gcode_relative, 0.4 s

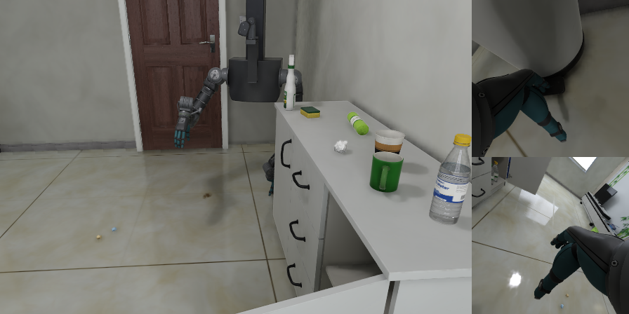R 561 -301 606, 0 0 -100, 100 0 0, 96, tips 15 -12 123, 21 106 124, 4 106 125, -13 107 122. L 6 142 41, 20 -8 -98, 92 -33 22, 96, tips 15 12 123, 21 -106 124, 5 -103 124, -13 -107 122. Base. Camera 2304 369 1281, -90 -20 -38, -21 98 -1

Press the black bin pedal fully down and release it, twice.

T2 G91 G1 X0.7 Y0.4 Z-2.5
T2 M100 (middle) -0.7 -4.7 0.7
